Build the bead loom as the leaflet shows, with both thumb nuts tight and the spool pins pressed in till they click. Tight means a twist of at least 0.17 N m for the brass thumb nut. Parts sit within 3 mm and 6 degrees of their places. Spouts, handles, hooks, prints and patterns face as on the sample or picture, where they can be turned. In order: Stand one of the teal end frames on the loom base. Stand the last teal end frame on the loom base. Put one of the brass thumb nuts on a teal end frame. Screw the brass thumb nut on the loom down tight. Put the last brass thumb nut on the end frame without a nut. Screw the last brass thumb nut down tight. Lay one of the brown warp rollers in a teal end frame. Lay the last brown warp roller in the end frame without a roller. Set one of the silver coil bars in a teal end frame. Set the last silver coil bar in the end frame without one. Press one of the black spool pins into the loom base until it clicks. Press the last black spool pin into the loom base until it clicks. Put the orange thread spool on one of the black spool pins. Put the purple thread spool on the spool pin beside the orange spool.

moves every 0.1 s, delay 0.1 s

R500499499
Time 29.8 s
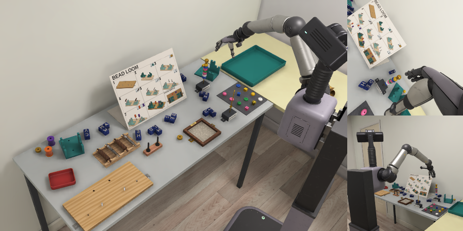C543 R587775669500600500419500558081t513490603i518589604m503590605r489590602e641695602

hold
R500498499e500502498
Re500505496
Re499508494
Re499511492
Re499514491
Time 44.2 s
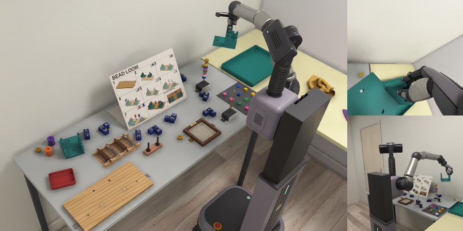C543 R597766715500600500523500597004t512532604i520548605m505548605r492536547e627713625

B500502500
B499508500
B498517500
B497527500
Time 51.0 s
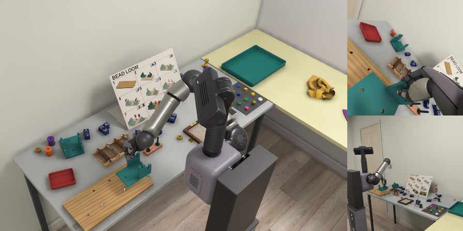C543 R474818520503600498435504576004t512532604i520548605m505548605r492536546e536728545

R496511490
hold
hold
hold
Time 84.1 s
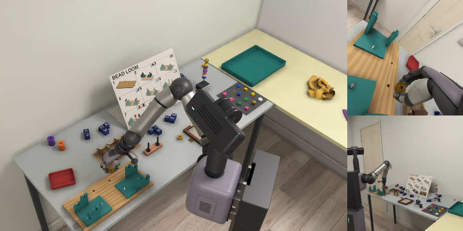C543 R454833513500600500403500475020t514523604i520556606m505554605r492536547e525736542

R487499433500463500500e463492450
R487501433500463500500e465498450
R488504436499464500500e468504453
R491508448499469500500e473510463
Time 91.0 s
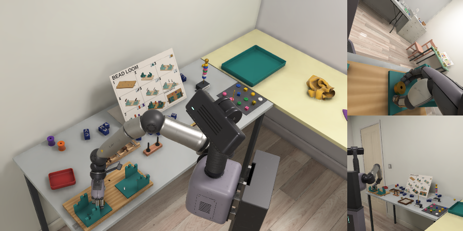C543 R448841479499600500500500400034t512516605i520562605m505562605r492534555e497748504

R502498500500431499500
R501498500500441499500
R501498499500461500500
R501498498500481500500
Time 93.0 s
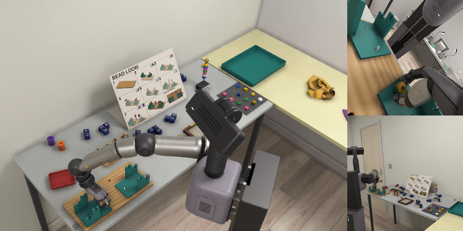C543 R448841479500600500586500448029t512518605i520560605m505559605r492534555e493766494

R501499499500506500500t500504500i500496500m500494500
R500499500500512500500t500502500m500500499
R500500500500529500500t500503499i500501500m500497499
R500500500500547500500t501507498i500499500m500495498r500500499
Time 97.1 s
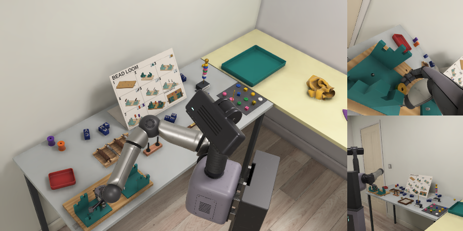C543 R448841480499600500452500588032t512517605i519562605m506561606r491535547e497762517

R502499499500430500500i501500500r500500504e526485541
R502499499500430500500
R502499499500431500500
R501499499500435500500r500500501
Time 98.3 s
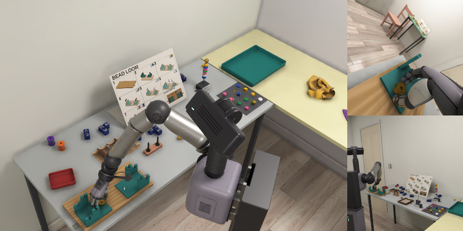C543 R448841479498600500444499417034t512516605i520562605m506562605r492534555e502739509

R503500500501431499500
R502500499501430499500
R502499499500430499500
R502499500500431499500
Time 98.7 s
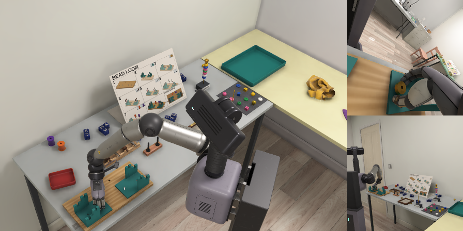C543 R448842479499600500524500403034t512516605i520562605m506562605r492534555e496750502

R502499500500436499500
R501498499500455499500
R501498499
R501498499500491500500
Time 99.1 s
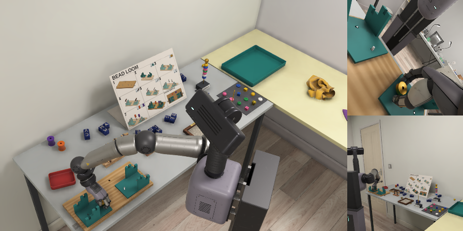C543 R448842479500600500582500443034t512516605i520562605m506562605r492534555e493765494

hold
hold
Rt500502500
R501500499501501500500t500506500i500496501m500496501
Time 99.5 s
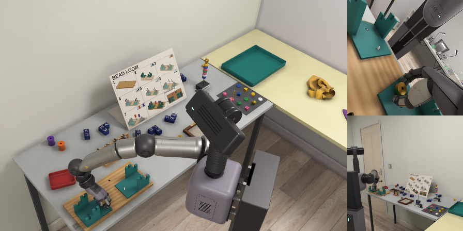C543 R449841479500600500586500449034t512516605i520562605m506562605r492534555e493766493

R501500500501502500500
R501499500500503500500t500506500i500496500m500495500
R500499500500504500500t500505500i500494500m500494500
R500499499500507500500t501500500i500494500m500494500
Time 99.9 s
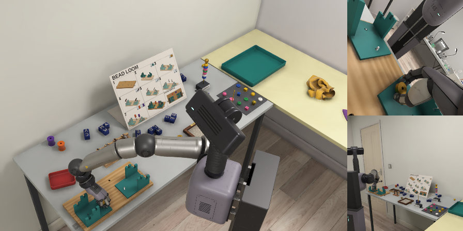C543 R449841479500600500585500448024t512521605i520558605m506558606r492534555e493766493

R501499499500512500500i500494500m500499500
R500500500500529501500t501505498i499498499m499497498e503479513
R500500500500547501500t501511498i499498499m499496498r500500498
R500500500500560500500t501515496i499496498m499494497e511458524
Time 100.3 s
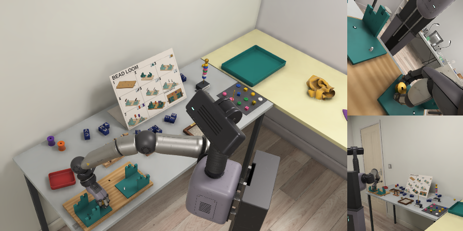C543 R449842479500600500573500432022t513521605i520555606m505556606r492534555e493763494

R500499499500566500500t500513497i499494498r500500497
R500499499500568500500t500512497m500493498
R500498499500569500500r500500498e519459518
R500499499500569500500m500494498r500500498
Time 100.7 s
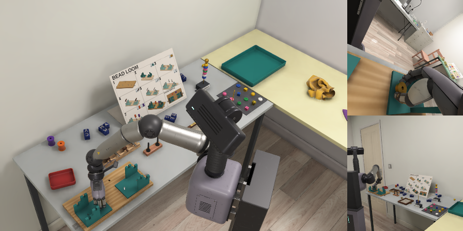C543 R449842479500600500509500400020t513523605i520555605m505556605r492534552e497749501

R499499500499568500500
R500499500500558500500i499495499r500500498
R500499500500548500500e516495543
R501500498500539499500t499513497i499496499r500500498e518521570
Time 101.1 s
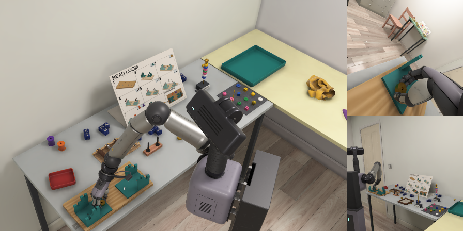C543 R449842479499600499440499420020t513522605i520555605m505555605r492534550e503739508

R502500499500537498500e520545584
R501500501501544498500
R499498502501555500500t504513497r500501499
R498498502501565502500
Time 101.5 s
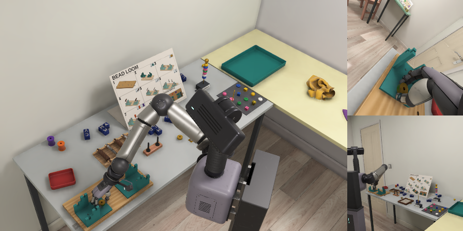C543 R449842479502600500411502454019t509524604i520554605m505558606r492534549e507748531

R498498502501569503500t504510497m500491497
R498498501501570502500
R499498501501569502500t500510497i499494498r500501499
R499499501501569501500
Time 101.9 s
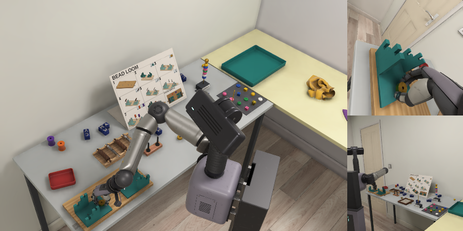C543 R449842479501600499404501528020t513523605i520555605m505556605r492535548e504760532

R500498501501569501500e477518460
R501498501501570501500
R501498500501569500500i499496499m500494498
R502499500501569500500
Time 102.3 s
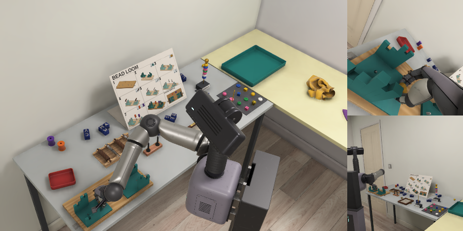C543 R448842479500600499452501588020t512522605i520554605m505555605r492536547e497765519

R502498500501565500500
R502498500501547500500
R502498499500526500500
R502498499500510500500
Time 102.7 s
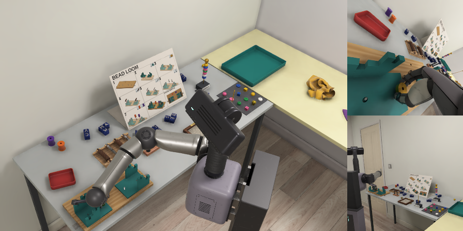C543 R448842479500600500516500599020t512522605i520554605m505556605r492536547e493771507

hold
hold
hold
R502498499500496500500t500506499i500498500m500497499
R501498499500490500500t499500500i500499500m500499500
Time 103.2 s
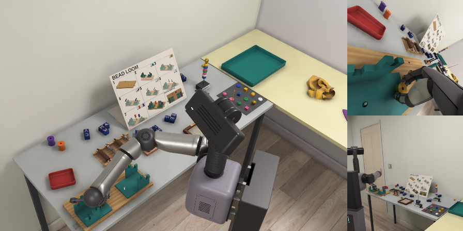C543 R448842479500600500521500598020t512522605i520554605m505556605r492536547e493772506

R501498500500472500500t500498500i500501500m500501500
R501499500500453500500t500497500i500503500m500503500
R501499500500439501500t500496500i500504500m500504500e510475530
R501500500500433500500t500496500i500505500m500506500r500499502
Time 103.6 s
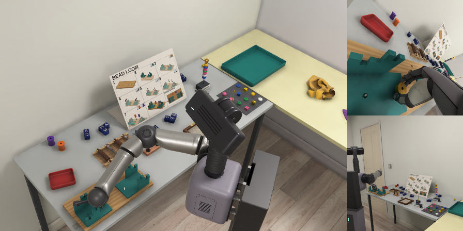C543 R448841479500600500497500600024t513520605i520556605m505557606r492536547e494769509

R501499499500431500500i500504500r500499504
R501499499500430500500i500503500r500498505e521478541
R502499499500430500500r500499505
R502500499500430500500m500500499r500499504
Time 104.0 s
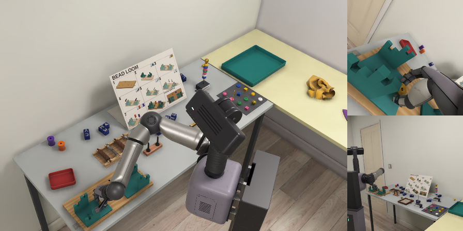C543 R448841479500600500429500570033t512516605i520561605m505563606r492534551e498760520

R502499499500430500500r500500503
R502499499500431500500
R502499499500435500500r500500501
R502500498499440500500
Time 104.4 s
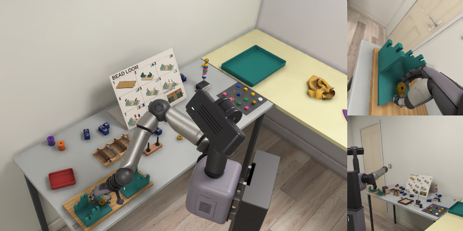C543 R449842479501600500400501499034t512516605i520562605m505563605r492534555e506755533

R501500497499445501500t500501500
R498498498499451502500e484449428
R496496499499456503500
R497496501500457502500i500501500
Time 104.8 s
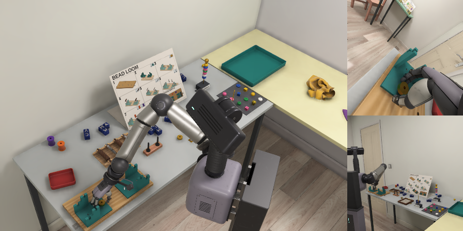C543 R449842479501600500421501439033t513516605i520562605m505563605r492534555e506744525

R500496500500450500500
R502498500500441499500e483518468
R503499500501434498500
R503500500501431499500
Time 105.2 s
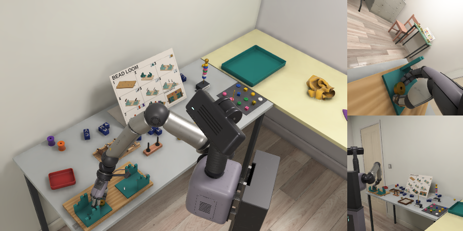C543 R448841479498600500464499407033t513517605i520562605m505563605r492534555e501741506

R503500500501431499500e481543485
R502500500501431499500
R502500500501431499500
R501499500501434499500
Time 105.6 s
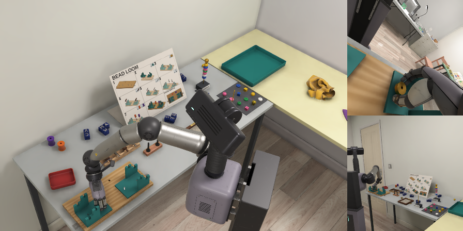C543 R448842479499600500540500409033t513517605i520562605m505563605r492534555e495754500

R501498499500452499500
hold
hold
hold
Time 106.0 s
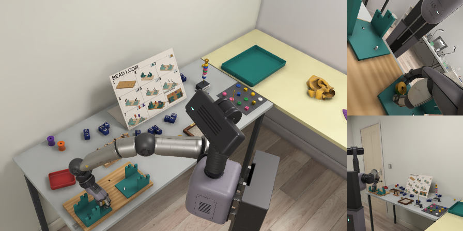C543 R448841479500600500585500447033t513517605i520562605m505563605r492534555e493766493

hold
hold
R501499499500501500500t500506499i500495500m500496500
R501499499500502501500
R501500500500503501500t500505500i500495500m500496500
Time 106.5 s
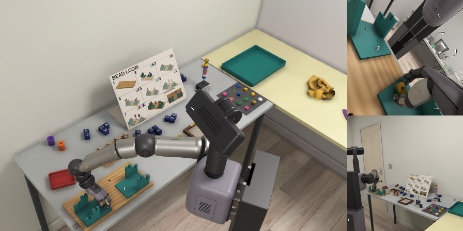C543 R449841479500600500586500449032t513517605i520562605m505562605r492534555e493766493

R500500500500504500500t500501500i500495500m500496500
R501500500500506500500t500498500i500495500m500496500
R501499499500512500500i500499500m500496500
R501499500500528500500i500501500m500496500
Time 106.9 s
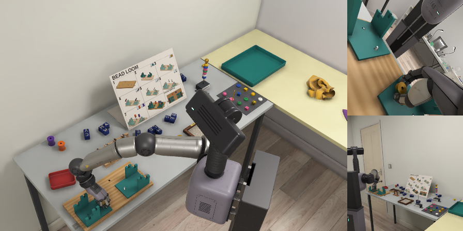C543 R449842479500600500583500444024t512520604i520556606m505556605r492534555e493765493

R500499500500546500500t501504500i499498500m500499500e507468519
R500499500500560500500t501509499i499495499m500498499r500500498
R500499500500567500500t501510498
R500499500500569500500i499494498m500496498r500500497e517456521
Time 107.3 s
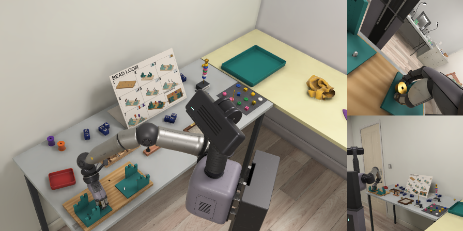C543 R449842479500600500554500416022t513521604i520556606m505556605r492534555e494757498

R500499500500569500500t501509498m500495498
R500498500500569500500t500510497r500500498
R500498500500567500500r500500498
R500499500500558500500r500500498e518481529
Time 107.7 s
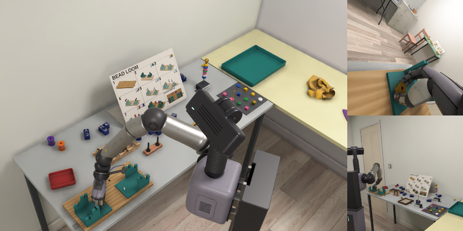C543 R448842479499600500470499405021t513521604i520555605m506555605r492534552e500743505

R501499500500548500500m499497499r500500498
R502500499500539499500e518522571
R503500499500537498500r500501498e520544582
R502499501501544498500
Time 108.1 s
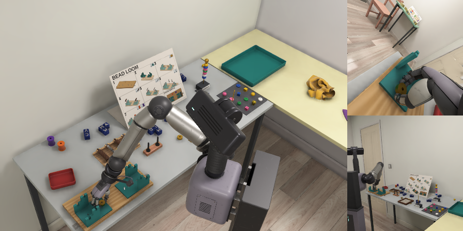C543 R449842479500600499425499434021t511521604i520553605m505555605r492534549e505740518

R500498503501556500500t504510498i500497499
R498498503501565501500m500493498r500501499
R498498502501569502500
R498498502501570502500t500506499i499494499m500492497
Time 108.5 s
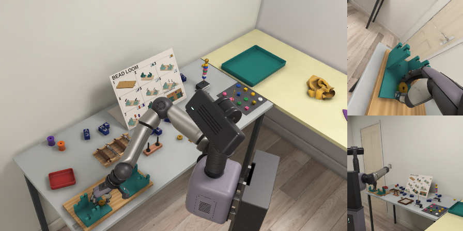C543 R449842479502600500401502489020t514524604i520555605m505557605r492535548e507757536

R499498501501570502500
R500499501501570502500t498508498m500494498r499501499
R501499501501569501500e476519458
R502498500501569500500
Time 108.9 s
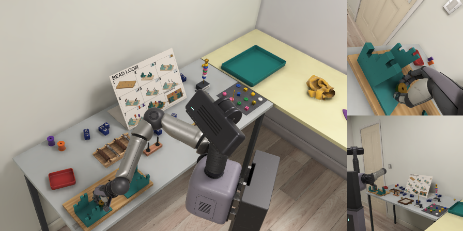C543 R448842479501600499416501555020t514522604i520553605m505555605r492536547e500762526

R502499500501569500500e483524461
R502499500501569499500
R503499500501565499500t498510497i499497499
R503498499501547500500
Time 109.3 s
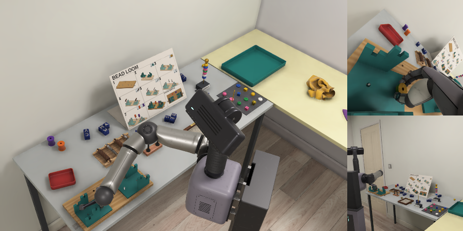C543 R448842479500600499489501599020t513522604i520553605m505555605r491536547e495769513

R503498499501526500500
hold
hold
hold
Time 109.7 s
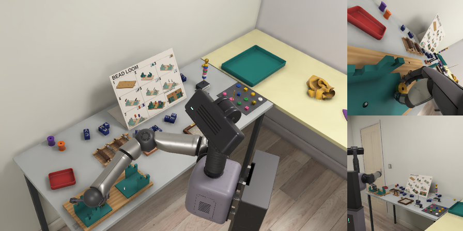C543 R448842479500600500521500598020t513522604i520554605m505556605r491536547e493773506

hold
R502499499500496500500t499505499i500498499m500497499
R502499499500490500500t500499500i500499500m500499500e501492502
R502498499500471500500t500498500i500501500m500501500
R501498499500452500500t499497500i500503500m500503500e506478521
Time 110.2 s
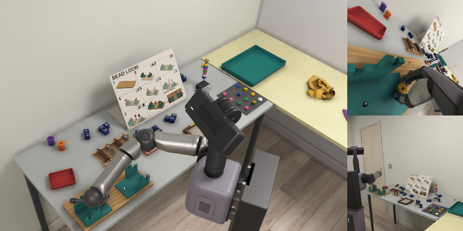C543 R448842479500600500519500598021t513522604i520554605m505556605r491536547e493772506

R501499500500438500500t500496500i500504500m500504500
R501500500500432500500t500495500i500507500m500505500r500499502
R501499500500430500500t500497500i499505500r500499504e517475538
R501499499500430500500
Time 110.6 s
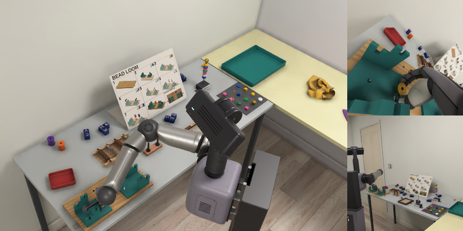C543 R448842479500600500461500592029t513517604i521559605m505560605r491536547e495765514

R502499499500430500500r501499505
R502499499500430500500r501499504e526486542
R502499499500430500500r500499504
R502499499500431500500r500499503
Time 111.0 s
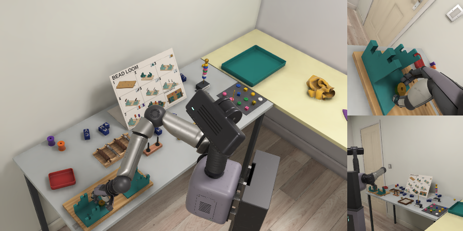C543 R448842479500600500411500546033t513516604i520562605m505562605r491535552e502758527

R502500499500435500500
R501500498499440500500
R501500497499445500500
R498497498499451502500e484448428
